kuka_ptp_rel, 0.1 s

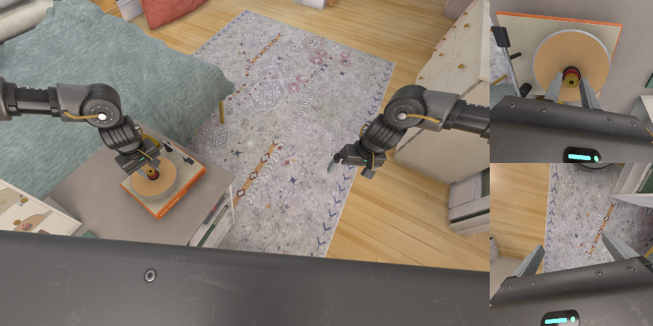R joints 78 44 -102 100 -70 -12 145, 482 -298 135, 0 0 -100, 0 100 0, 110. L joints 86 49 -118 111 -62 -14 -162, 428 370 120, 0 0 -100, -75 66 0, 34. Torso joints 853. Base. Camera 117 36 754, 51 2 -86, 8 -100 2

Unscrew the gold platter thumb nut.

L: GRIP(3.1)
